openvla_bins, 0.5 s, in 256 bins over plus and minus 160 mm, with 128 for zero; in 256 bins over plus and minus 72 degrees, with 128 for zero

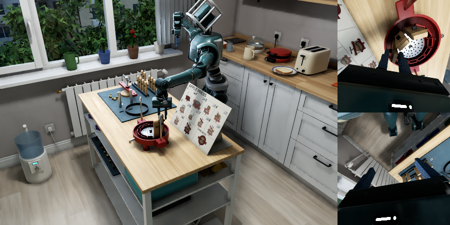R 70 -572 2320, 1 87 49, 1 49 -87, 110. L -36 27 1651, 1 87 49, -100 1 1, 25. Base. Camera 1000, -1 -87 -49

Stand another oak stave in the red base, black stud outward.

128 128 128 128 128 128 255 124 84 130 129 135 132 58 128 128 128
